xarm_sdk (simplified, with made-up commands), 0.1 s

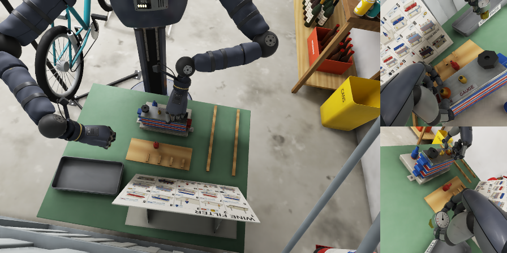R 511 -249 914, 0 0 -100, 0 100 0, 20, tips 14 23 124, 15 70 125, 6 45 63, -10 43 56, -22 42 51. L 442 17 907, -3 -4 -100, -91 42 1, 18, tips 17 -24 106, 17 -70 108, 7 -44 72, -10 -41 61, -22 -40 57. Camera 892 -66 1751, -41 16 -90, 21 97 8
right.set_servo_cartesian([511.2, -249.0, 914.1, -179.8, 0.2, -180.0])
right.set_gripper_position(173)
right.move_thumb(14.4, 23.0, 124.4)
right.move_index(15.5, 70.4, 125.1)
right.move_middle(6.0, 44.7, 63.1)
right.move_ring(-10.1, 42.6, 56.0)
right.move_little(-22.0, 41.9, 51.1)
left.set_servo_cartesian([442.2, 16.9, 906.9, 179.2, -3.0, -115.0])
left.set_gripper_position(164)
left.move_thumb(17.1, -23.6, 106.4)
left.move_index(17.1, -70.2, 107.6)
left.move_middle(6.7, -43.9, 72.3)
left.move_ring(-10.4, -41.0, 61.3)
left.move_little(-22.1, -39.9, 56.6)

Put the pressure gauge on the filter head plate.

right.set_servo_cartesian([509.5, -245.4, 926.0, -179.8, 0.2, -180.0])
right.set_gripper_position(38)
right.move_thumb(15.5, 34.0, 122.3)
right.move_index(16.6, 60.2, 123.0)
right.move_middle(6.0, 44.8, 63.2)
right.move_ring(-10.6, 42.1, 56.4)
right.move_little(-21.6, 42.0, 51.3)
left.set_servo_cartesian([442.6, 19.7, 920.4, 179.3, -3.0, -115.0])
left.set_gripper_position(168)
left.move_thumb(16.8, -23.2, 106.6)
left.move_index(17.1, -70.7, 108.0)
left.move_middle(6.7, -43.9, 73.6)
left.move_ring(-10.4, -41.0, 63.0)
left.move_little(-22.0, -40.0, 57.6)
